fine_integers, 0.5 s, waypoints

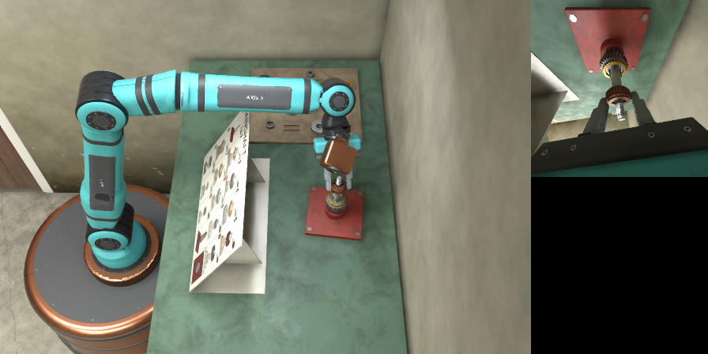R 759 -79 153, 7 -58 -81, 99 12 0, 40. Base. Camera 653 -892 1399, -5 55 -83, 100 4 -4
75905,-7874,15293,17352,19614,-5580,3993,0,0,0

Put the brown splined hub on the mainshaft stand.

75898,-7884,13898,17347,19619,-5587,5,-6,1,1
